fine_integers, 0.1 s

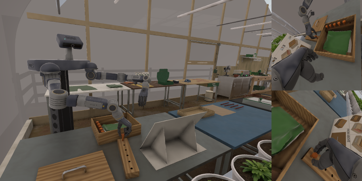R 617 -118 85, -12 -13 -98, 65 74 -18, 24, tips 15 27 124, 24 66 126, 7 65 125, -10 40 66, -22 39 60. L 614 230 199, -1 0 -100, -9 100 0, 58, tips 15 -10 124, 21 -83 125, 4 -84 125, -13 -84 122, -28 -85 109. Base. Camera 1006 -855 589, -37 90 -23, 92 39 3
61669,-11810,8540,-10813,-28679,2519,2382,1496,2669,12409,2362,6557,12553,650,6543,12529,-1010,4014,6571,-2171,3942,5954,61424,22992,19888,1449,-31301,-1,5822,1537,-1001,12392,2090,-8283,12515,413,-8363,12503,-1267,-8364,12165,-2773,-8539,10917,0,0,0

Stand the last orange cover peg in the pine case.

61674,-11843,8314,-10841,-28701,2491,1660,1511,2891,12408,2362,6057,12553,650,6043,12529,-1021,4020,6569,-2149,3945,5964,61399,22995,19904,1448,-31301,-4,5889,1542,-980,12390,2094,-8288,12512,416,-8369,12499,-1291,-8315,12218,-2810,-8505,10914,-1,0,0
